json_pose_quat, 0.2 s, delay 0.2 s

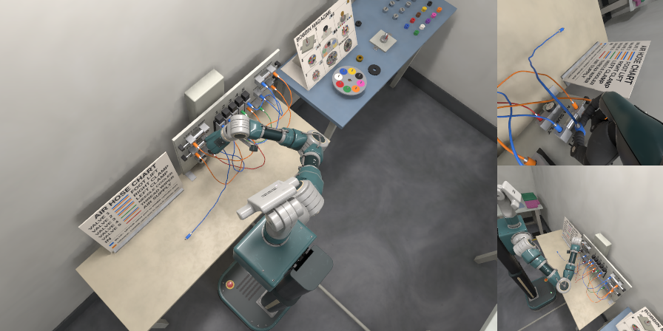R 498 -196 284, 51 -31 -81, 6 94 -32, 2, tips 17 34 106, 18 57 108, 7 45 63, -10 43 56, -22 42 51. Base. Camera -30 269 1702, 23 -31 -92, -73 -68 4
{"arm": {"position": [0.498, -0.196, 0.284], "rotation": [0.264, -0.015, 0.950, -0.166], "gripper": 0.002, "thumb": [0.017, 0.034, 0.106], "index": [0.018, 0.057, 0.108], "middle": [0.007, 0.045, 0.063], "ring": [-0.010, 0.043, 0.056], "little": [-0.022, 0.042, 0.051]}, "base": [0.000, 0.000, 0.000]}

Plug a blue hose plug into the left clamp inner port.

{"arm": {"position": [0.528, -0.205, 0.283], "rotation": [0.269, -0.038, 0.947, -0.169], "gripper": 0.000, "thumb": [0.018, 0.043, 0.102], "index": [0.020, 0.048, 0.103], "middle": [0.007, 0.044, 0.063], "little": [-0.021, 0.041, 0.051]}, "base": [0.000, 0.000, 0.001]}
